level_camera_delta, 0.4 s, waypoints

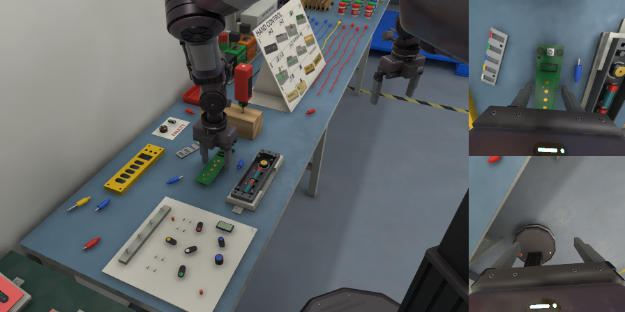R 445 557 956, 0 100 0, 94 0 33, 110. L -57 689 827, 0 100 0, 90 0 -43, 60. Base. Camera 1493, -1 63 78, 100 1 0

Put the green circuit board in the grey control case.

R500500500500500500500 L500498500500500500476
